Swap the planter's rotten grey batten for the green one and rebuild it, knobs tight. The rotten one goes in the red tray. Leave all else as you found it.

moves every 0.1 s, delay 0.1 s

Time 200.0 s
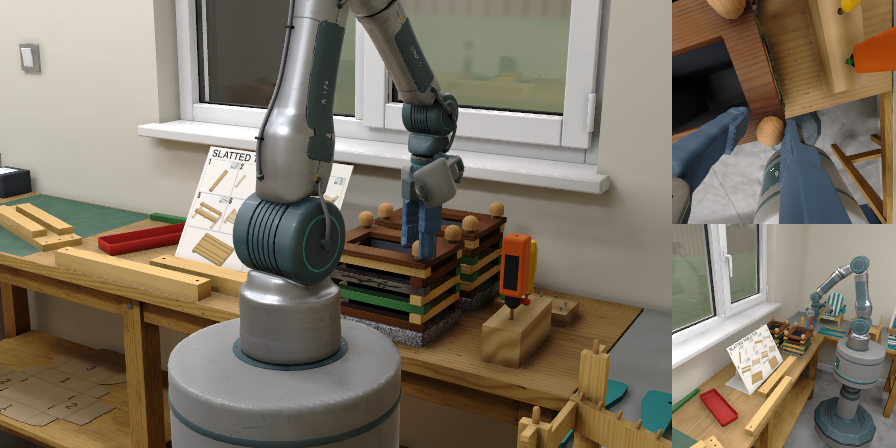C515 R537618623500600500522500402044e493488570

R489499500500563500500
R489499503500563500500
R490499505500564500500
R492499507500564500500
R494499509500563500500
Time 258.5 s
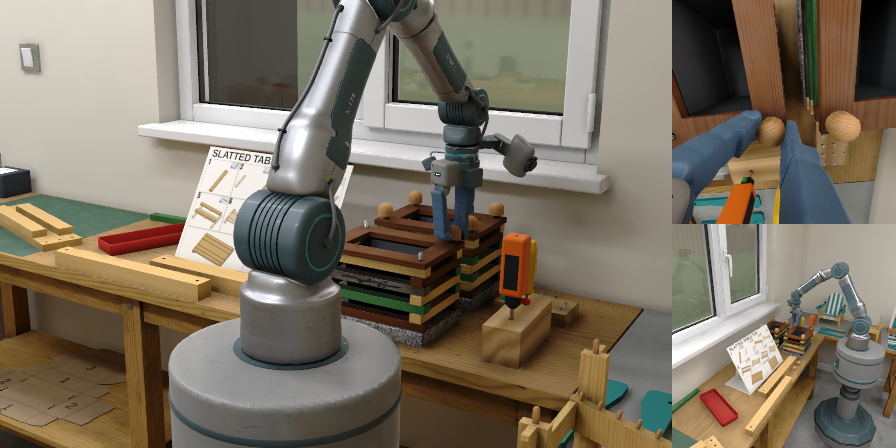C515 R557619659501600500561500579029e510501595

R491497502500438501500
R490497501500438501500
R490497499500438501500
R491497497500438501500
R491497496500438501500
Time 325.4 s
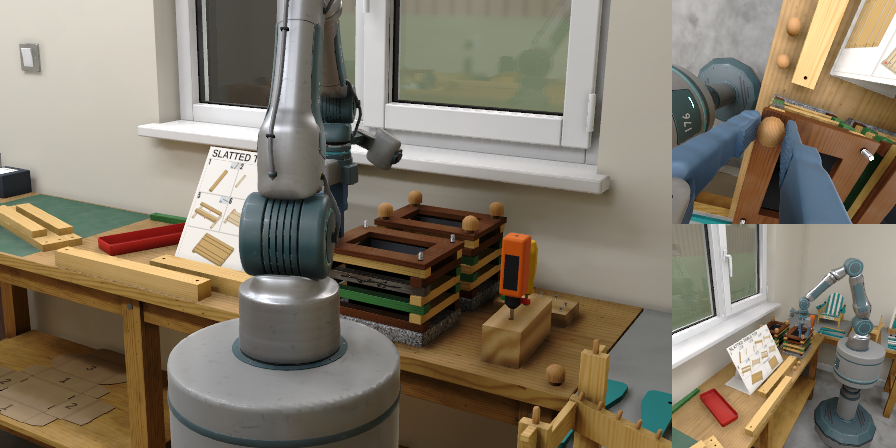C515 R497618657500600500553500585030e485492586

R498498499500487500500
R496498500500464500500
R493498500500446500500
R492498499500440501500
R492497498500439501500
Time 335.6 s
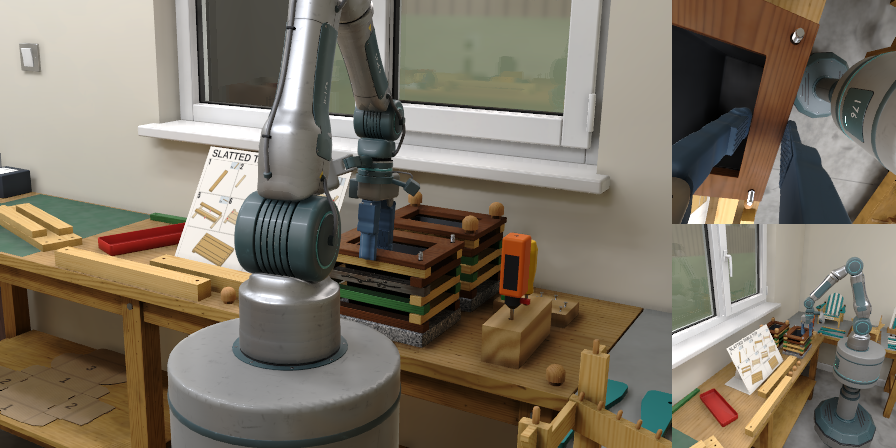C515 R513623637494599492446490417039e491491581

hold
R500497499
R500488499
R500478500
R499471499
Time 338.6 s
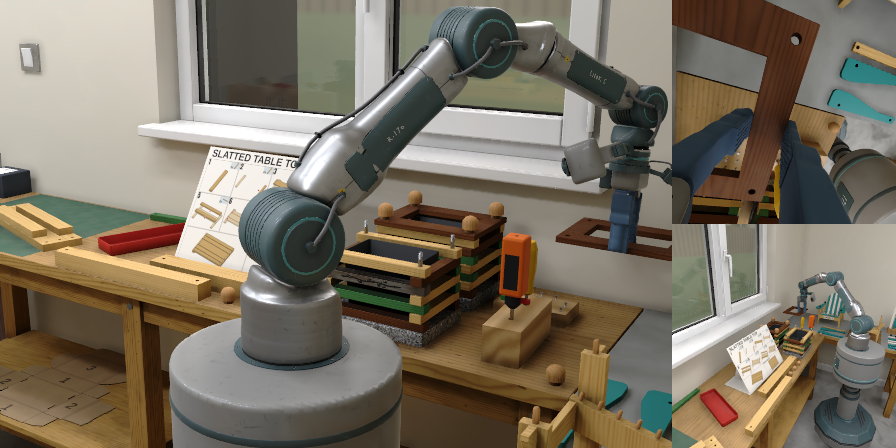C515 R626620622493599491446489417039e551525588

R517556498
R516556498
R514555498
R511552499
R506541500
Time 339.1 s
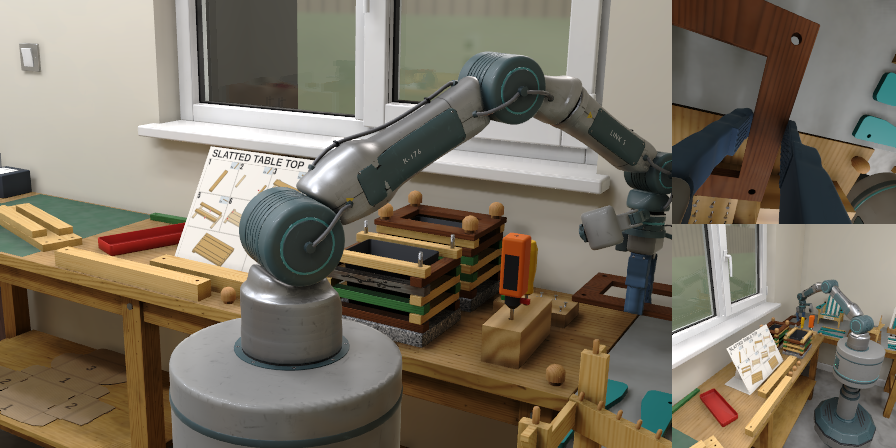C515 R635649621493599491446489417039e563544591

R501529500
R500518500
R499512499
R499506499
R498503499
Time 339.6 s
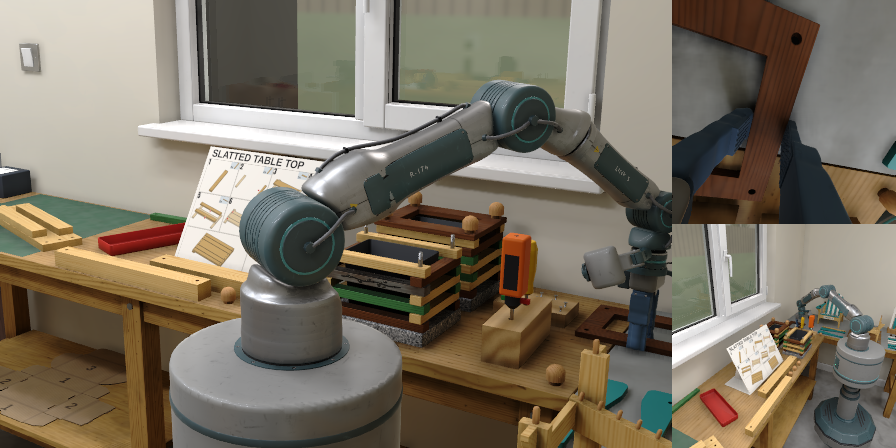C515 R636661621494599491446490417039e565550592

hold
hold
R498503499500500500510
R498503499500500500508
hold
hold
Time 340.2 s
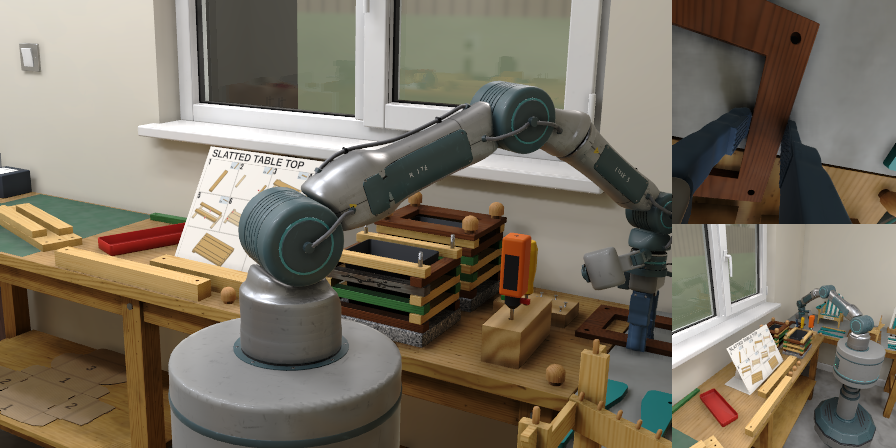C515 R636662621495600492446490417046e565550592

hold
hold
R498499499
R498494498
R498484498
R498470499
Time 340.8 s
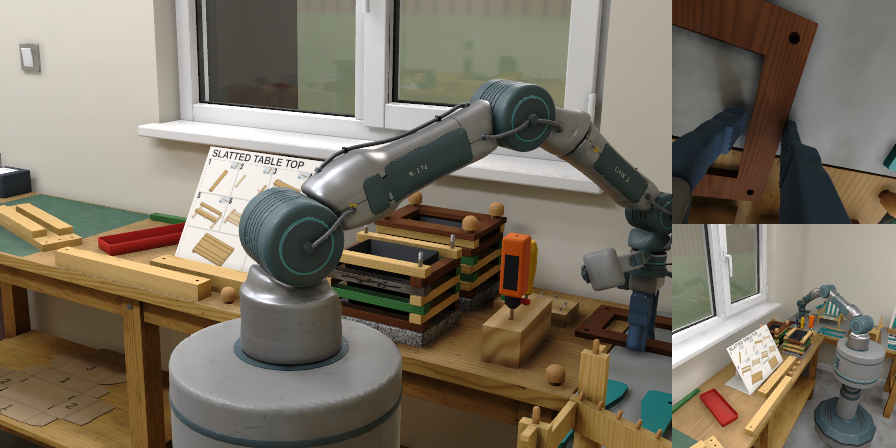C515 R636660620494599491446490417047e565548591

R492459500
R482453503
R473451506501500500500
R469450507
R467450506
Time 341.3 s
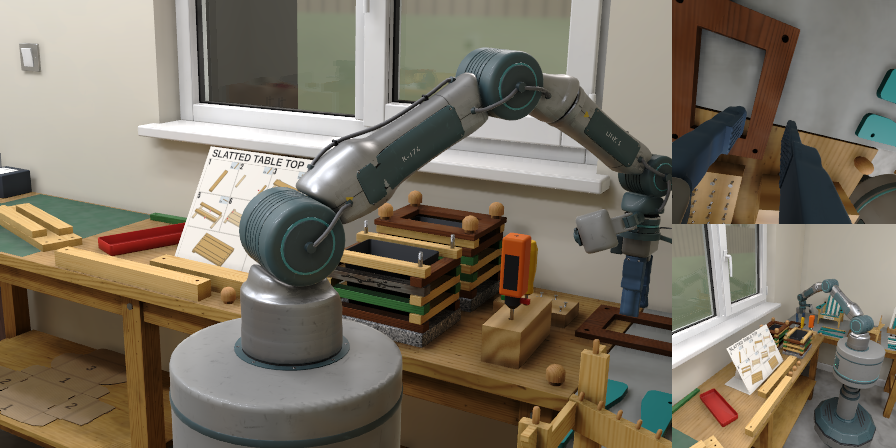C515 R627638623495600492446491417047e554530590

R467450507500500500500
R466450508
R466451507501500500500
R465452507
R463454508501500500500
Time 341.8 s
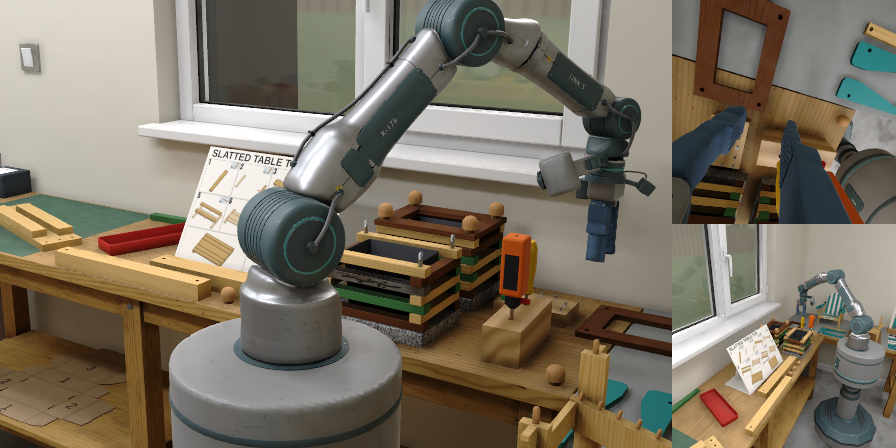C515 R612616627496600493446492416047e538511587

R458461510
R451472511501500500500
R446484512501500500500
R443493513501500500500
R442499513501500500497
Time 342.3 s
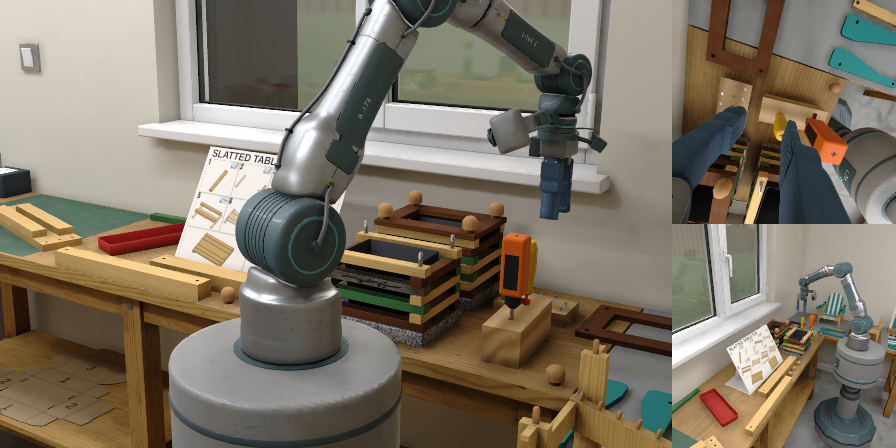C515 R589601633497600495446494416047e519499583

R442502513501500500500
R442504512502500500500
R443507513
R443509513501500500500
R444509513501500500500
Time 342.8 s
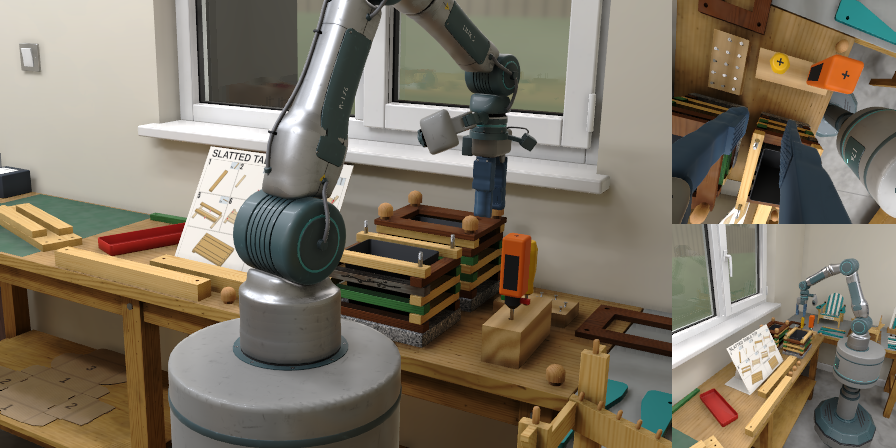C515 R560604640499600497445497416044e504493581

R443509513502500500500
R443509512502500500500
R444513512
R447519512501500500500
R456524510
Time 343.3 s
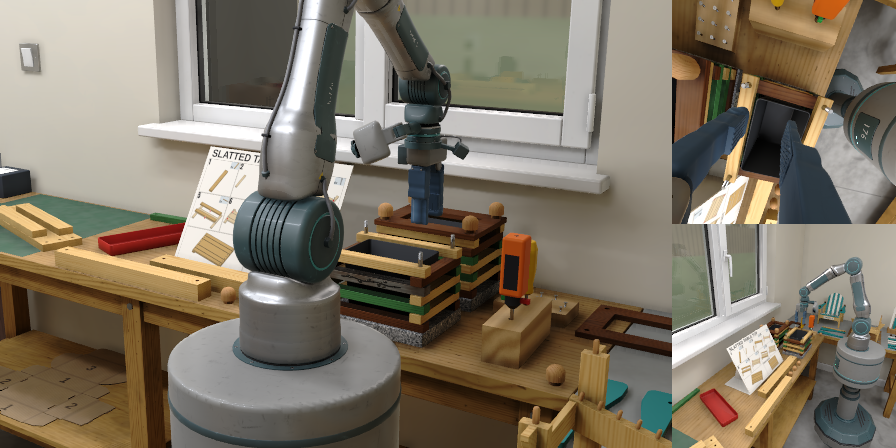C515 R532610647500600498445499416044e494491581

R471526507
R485521503501500501500
R495511501
hold
hold
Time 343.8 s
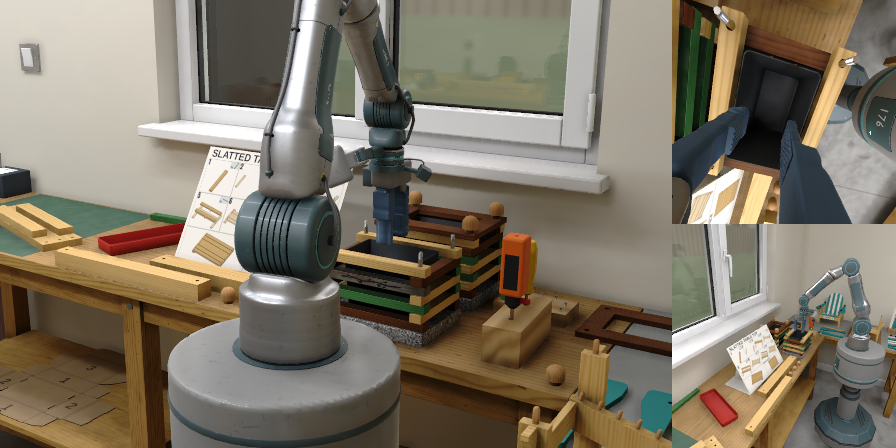C515 R521620650500600499445500416044e493492585

hold
R500510499
R500521499
R499528499
R499527499501500500508
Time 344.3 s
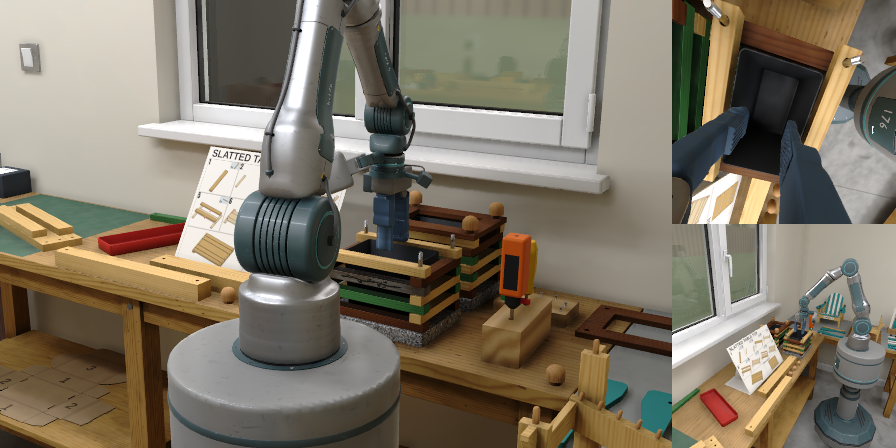C515 R522625650500600499445499416044e495494590

R497520495
R496512492
R496504494
hold
hold
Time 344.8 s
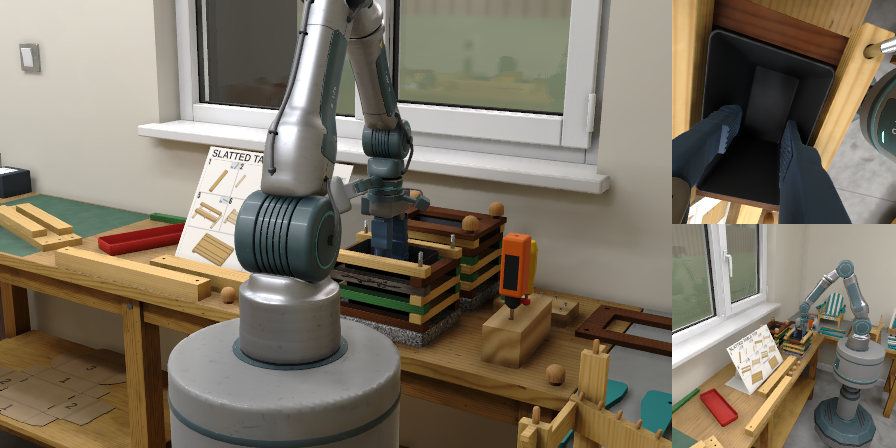C515 R520633648500600500445500416052e497496593

hold
hold
hold
R500498499500500500510
hold
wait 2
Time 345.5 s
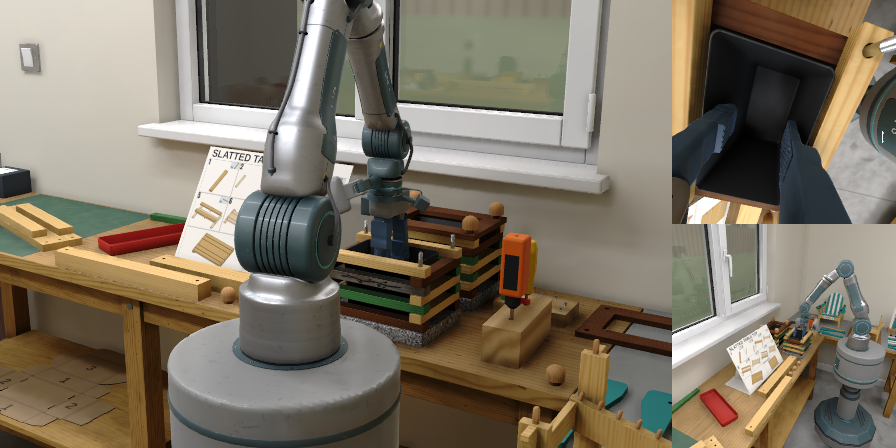C515 R520633648500600500445500416060e497496592

R499498499500500500506
R499497499
R499488500
R500475500
R500461500
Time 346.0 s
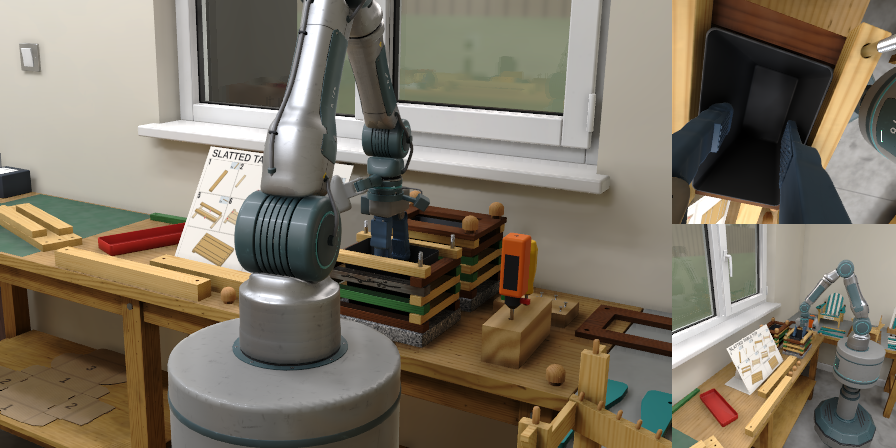C515 R520629648499600500445500416062e495494590

R500452499
R500447499
R499446499
R499446500
R499446500
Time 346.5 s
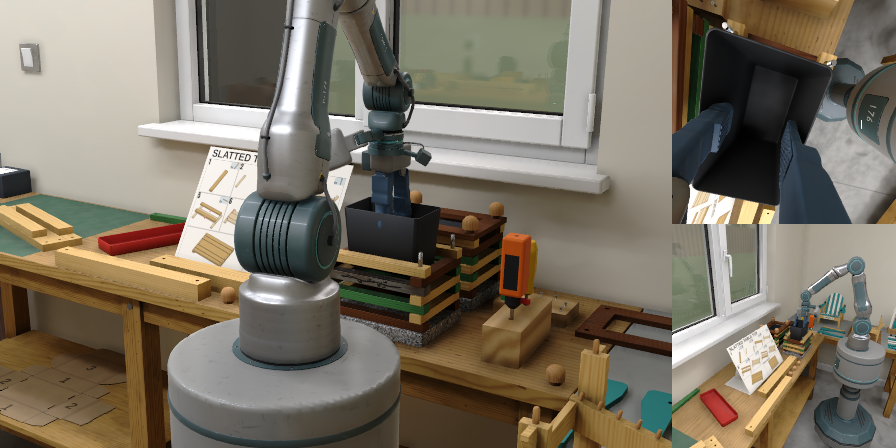C515 R520606648500600500445500416062e489489574

R508450500500503500500
R523458499500508500500
R538467499500514500500
R548475498500518500500
R553478498500519499500
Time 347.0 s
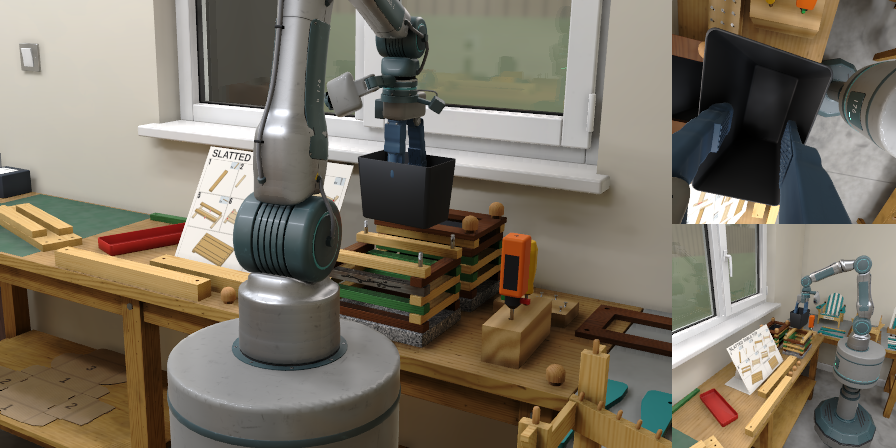C515 R533584648499600500432499427062e490488570

R555480498500520499500
R555480498500521499500
R555482498500521499500
R555485498500520499500
R556490498500521499500
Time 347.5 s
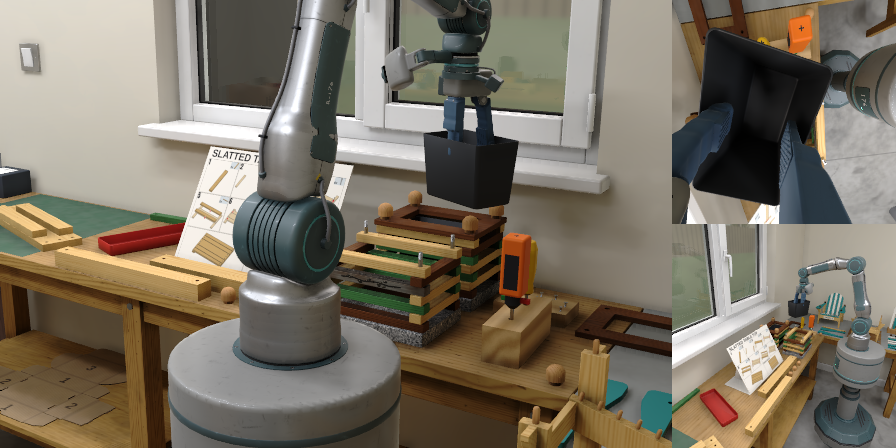C515 R559575647499600500412499453062e501491577

R557495498500521499500
R557501498500521498500
R556507498500521498500
R555511498500521499500
R553517498500520499500
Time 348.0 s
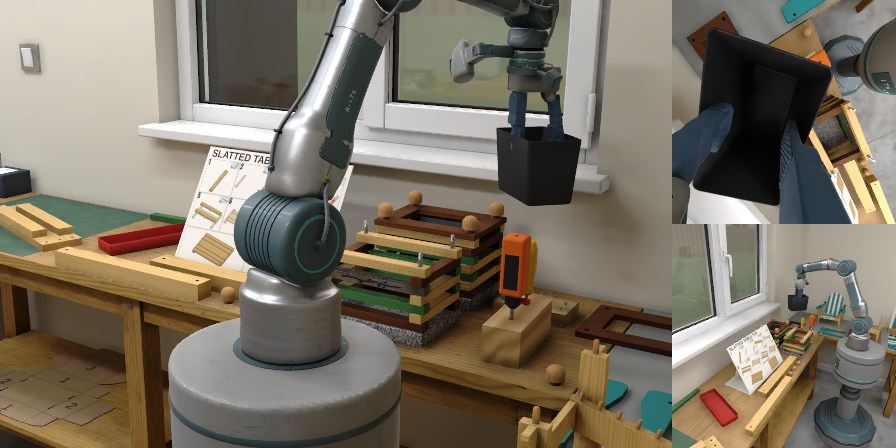C515 R591576645499600500400499492062e519500585

R550524498500519499500
R544532498500517498500
R539539499500515498500
R535544499500513499500
R532546499501513499500
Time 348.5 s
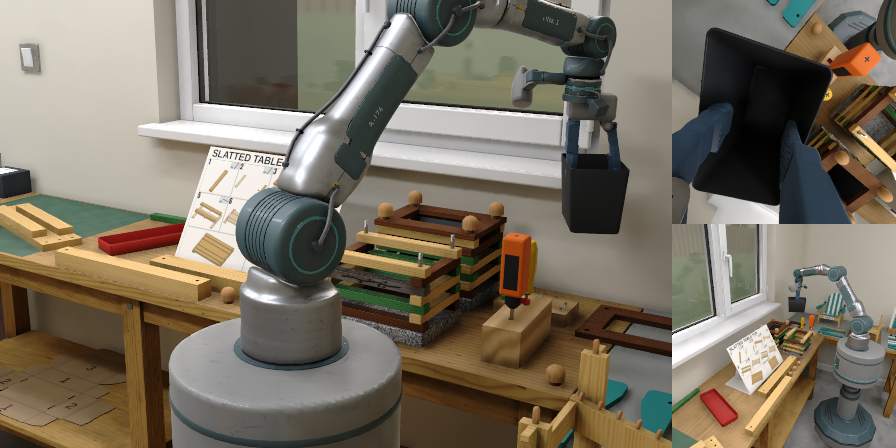C515 R612591644499600499402499519062e537514592

R532547499501512499500
R531546499500512499500
R531546499500512499500
R531546499500512499500
R531545499501512499500
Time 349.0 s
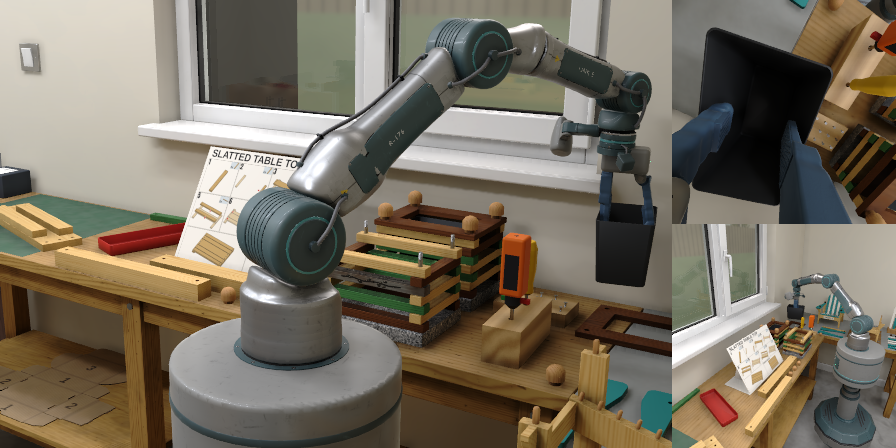C515 R629615644499600500409499540062e552531596

R530545499500512499500
R524539499500509498500
R513529500500505498500
R505519499501502499500
R500513499
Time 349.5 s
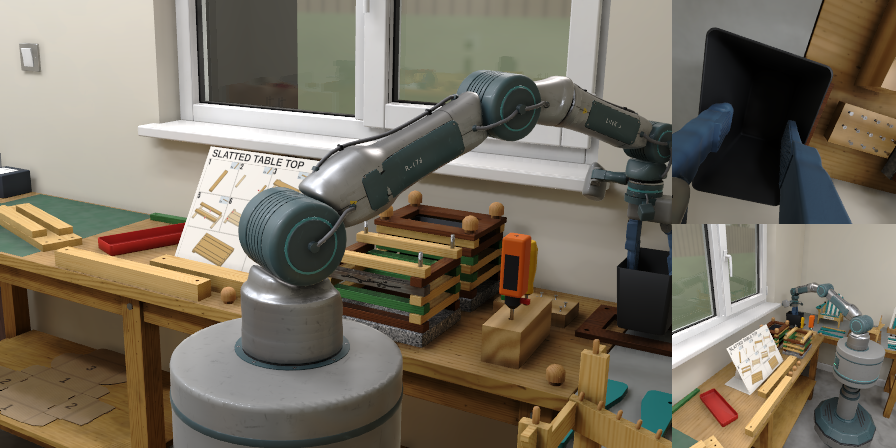C515 R641635643500600500416500554062e561548598

R499509499
R498503500500500499500
hold
hold
R499503499500500500490
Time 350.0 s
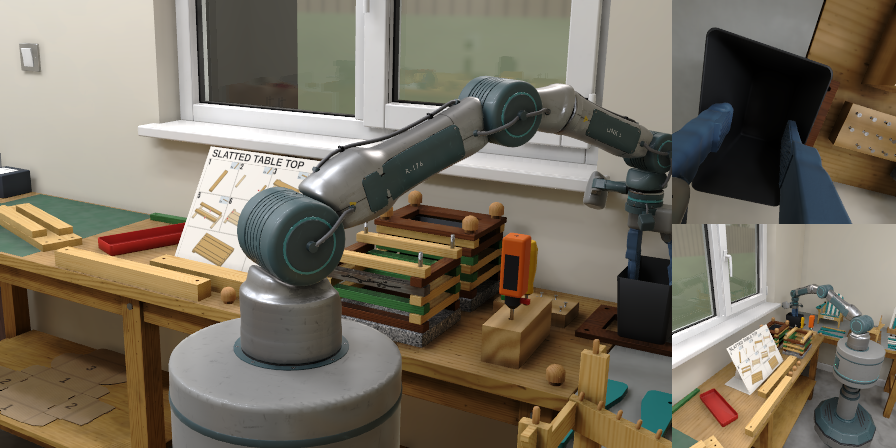C515 R642638643500600500416500554062e562549598

R499503499500500500490
R498503500500500500490
R498503500
R498499500500500499494
hold
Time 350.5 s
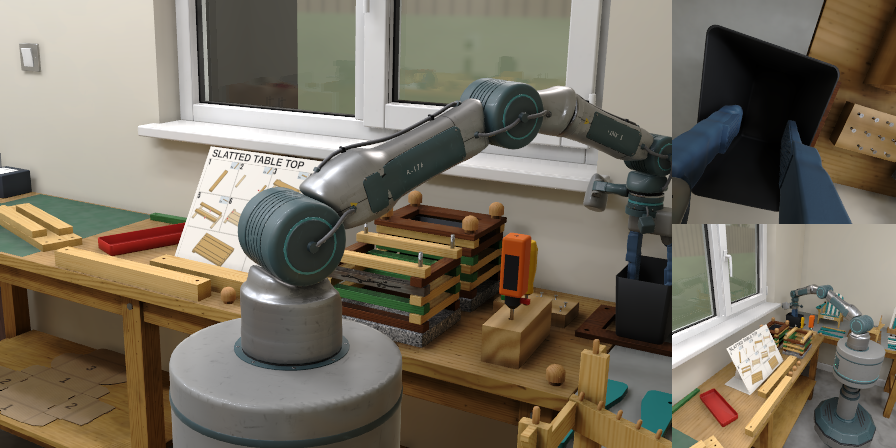C515 R642639643500600500416500555045e562549598

hold
R500493498
R502487497
R502479497500500500500
R500475498
